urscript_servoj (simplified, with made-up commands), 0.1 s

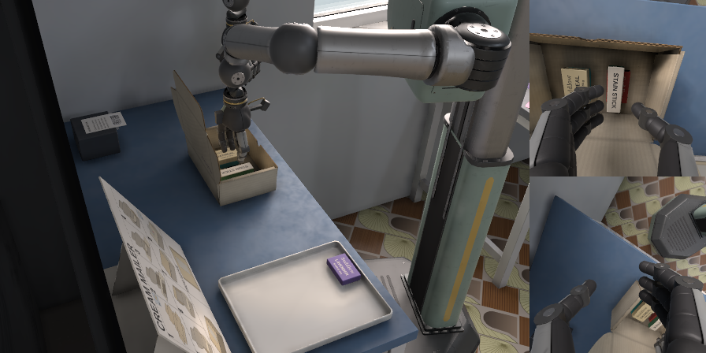R joints 116 53 -128 108 -70 9 -3, 495 -331 968, -1 0 -100, -82 57 1, 59, tips 0 -39 145, 23 37 146, 0 37 146, -23 38 146. L joints 96 1 -113 81 -68 9 100, 522 -38 901, 0 0 -100, -32 95 0, 38, tips 0 29 145, 23 -27 146, 0 -27 146, -23 -27 147. Torso joints 776. Base. Camera 599 1220 1820, -9 -78 -62, -99 11 1
right: servoj([2.0194, 0.9238, -2.2327, 1.8920, -1.2159, 0.1608, -0.0591])
right: rq_move(136)
right: set_thumb([0.000, -0.039, 0.145])
right: set_index([0.023, 0.037, 0.146])
right: set_middle([0.000, 0.037, 0.146])
right: set_ring([-0.023, 0.038, 0.146])
left: servoj([1.6679, 0.0149, -1.9769, 1.4140, -1.1783, 0.1562, 1.7374])
left: rq_move(179)
left: set_thumb([0.000, 0.029, 0.145])
left: set_index([0.023, -0.027, 0.146])
left: set_middle([0.000, -0.027, 0.146])
left: set_ring([-0.023, -0.027, 0.147])
set_torso([0.776])
set_base([0.000, 0.000, 0.0000])

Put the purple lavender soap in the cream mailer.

right: servoj([2.0236, 0.9232, -2.2309, 1.8939, -1.2201, 0.1635, -0.0571])
right: rq_move(134)
right: set_thumb([0.000, -0.040, 0.145])
right: set_index([0.023, 0.038, 0.147])
right: set_middle([0.000, 0.038, 0.146])
left: servoj([1.7313, 0.1195, -1.9622, 1.5888, -1.1923, 0.1528, 1.7893])
left: rq_move(144)
left: set_thumb([0.000, 0.039, 0.145])
left: set_index([0.023, -0.037, 0.146])
left: set_middle([0.000, -0.037, 0.146])
left: set_ring([-0.023, -0.037, 0.147])
set_torso([0.774])
set_base([0.000, 0.000, 0.0001])
